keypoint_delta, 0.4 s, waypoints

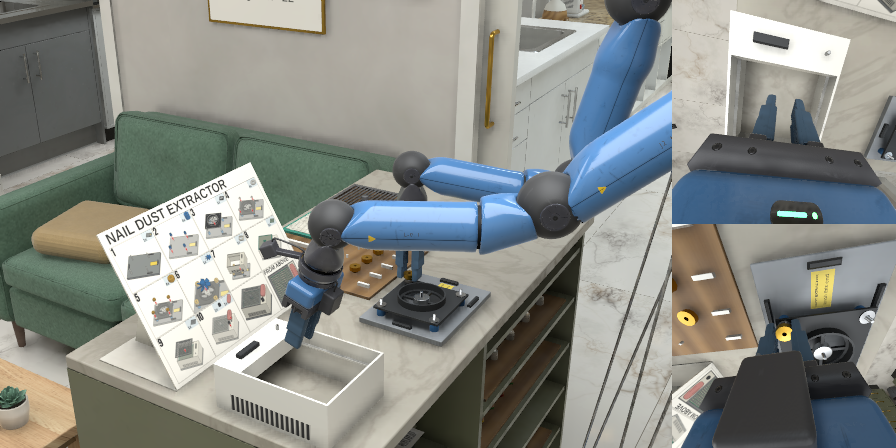R 139 807 1574, 0 100 0, 87 0 -50, 22. L -71 733 1214, -26 95 17, 54 0 84, 24. Base. Camera 864, -1 40 91, 100 2 0

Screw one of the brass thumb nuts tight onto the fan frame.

R500501499527501532473501471 L499500500 B500500500
